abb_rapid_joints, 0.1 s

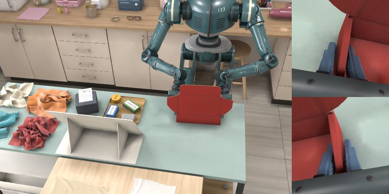R joints 38 24 -50 93 14 -71 47, 585 -126 31, 66 3 -75, 4 -100 0, 16. L joints 49 25 -68 92 17 -74 65, 578 97 30, 66 2 -75, 3 -100 0, 19. Torso joints 388. Base. Camera 1845 23 1273, -73 -19 -66, -19 98 -6
T_ROB_R: MoveAbsJ [38.0,24.1,-50.1,93.3,14.3,-71.3,47.2], vmax, fine, tool0;
T_ROB_R: g_MoveTo 16.3;
T_ROB_L: MoveAbsJ [49.2,24.6,-67.5,92.0,17.1,-73.8,64.8], vmax, fine, tool0;
T_ROB_L: g_MoveTo 19.5;
Set_torso [387.8];
Set_base [0.0,0.0,0.0];

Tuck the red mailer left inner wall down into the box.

T_ROB_R: MoveAbsJ [37.2,23.9,-50.6,92.2,13.0,-69.9,47.9], vmax, fine, tool0;
T_ROB_R: g_MoveTo 14.5;
T_ROB_L: MoveAbsJ [48.3,24.5,-68.2,91.2,15.4,-72.2,65.5], vmax, fine, tool0;
T_ROB_L: g_MoveTo 24.5;
Set_torso [386.0];
Set_base [0.1,0.0,0.0];
